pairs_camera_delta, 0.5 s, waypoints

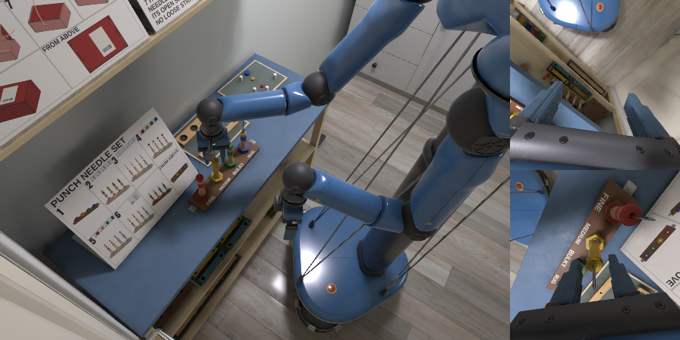R -132 -38 1223, -3 55 83, -99 12 -11, 41. L 94 140 1060, -3 55 84, -1 84 -55, 94. Base. Camera 1143, 3 -55 -84

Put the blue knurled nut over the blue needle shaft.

R: position x=+0 y=-98 z=-22 rotation rx=+0.5 ry=-5.2 rz=-8.0 grip=-3 | L: position x=+0 y=+0 z=+0 | base forward=+0 left=+0 turn_left=+0.0
